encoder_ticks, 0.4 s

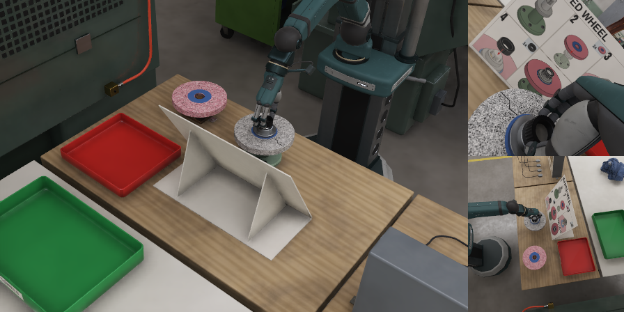R joints -4 31 73 39 0, 732 59 143, 0 0 -100, 100 7 0, 38, tips 16 19 124, 21 72 125, 4 74 125. Torso joints 471. Base. Camera 1904 761 1180, -62 -43 -65, -59 80 4
2005,2405,2881,2486,2048,38,16,19,124,21,72,125,4,74,125,471,0,0,2048

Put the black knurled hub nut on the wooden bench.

2003,2399,2850,2523,2048,24,16,32,122,21,64,124,4,67,124,471,0,0,2048
